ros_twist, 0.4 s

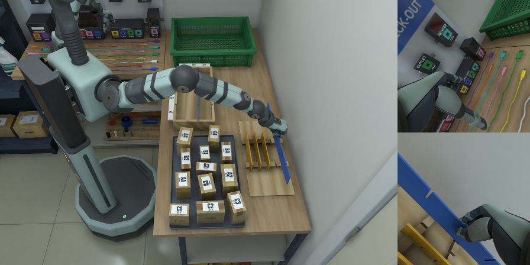R 491 -673 124, 6 -5 -100, 74 -67 8, 0, tips 12 34 104, 20 44 106, 4 45 104, -8 32 49. L 399 389 200, 1 0 -100, -88 -47 -1, 81, tips 13 10 103, 18 -89 104, 3 -89 105, -11 -90 102. Base. Camera -297 -1030 1098, 45 46 -77, 72 -69 0

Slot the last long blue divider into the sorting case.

right_twist: {linear: {x: -0.001, y: 0.043, z: 0.038}, angular: {x: 0.00, y: 0.00, z: 0.00}}
right_gripper: {position: 0.000}
right_thumb: {thumb_x: 0.000, thumb_y: 0.000, thumb_z: 0.000}
right_index: {index_x: 0.000, index_y: 0.000, index_z: 0.000}
right_middle: {middle_x: 0.000, middle_y: 0.000, middle_z: 0.000}
right_ring: {ring_x: 0.000, ring_y: 0.000, ring_z: 0.000}
left_twist: {linear: {x: 0.000, y: 0.000, z: 0.000}, angular: {x: 0.00, y: 0.00, z: 0.00}}
left_gripper: {position: 0.081}
left_thumb: {thumb_x: 0.000, thumb_y: 0.000, thumb_z: 0.000}
left_index: {index_x: 0.000, index_y: 0.000, index_z: 0.000}
left_middle: {middle_x: 0.000, middle_y: 0.000, middle_z: 0.000}
left_ring: {ring_x: 0.000, ring_y: 0.000, ring_z: 0.000}
cmd_vel: {linear: {x: 0.000, y: 0.000}, angular: {z: 0.000}}
